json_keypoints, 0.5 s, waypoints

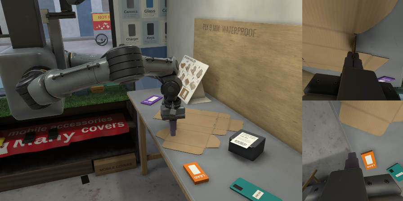R 524 -239 137, 1 0 -100, 99 -17 1, 0. L 647 63 53, 24 28 -93, -78 63 -1, 6. Base. Camera 207 -1049 637, 25 89 -37, 96 -28 -3
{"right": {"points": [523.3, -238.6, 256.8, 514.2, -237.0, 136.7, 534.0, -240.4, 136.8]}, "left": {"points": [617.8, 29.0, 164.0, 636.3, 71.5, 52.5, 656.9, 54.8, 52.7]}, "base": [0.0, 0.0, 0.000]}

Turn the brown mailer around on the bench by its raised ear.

{"right": {"points": [523.4, -238.8, 256.8, 514.3, -237.2, 136.8, 534.0, -240.6, 136.9]}, "left": {"points": [597.2, 8.9, 163.3, 608.0, 53.6, 52.0, 626.0, 44.9, 52.1]}, "base": [-0.2, 0.2, 0.000]}
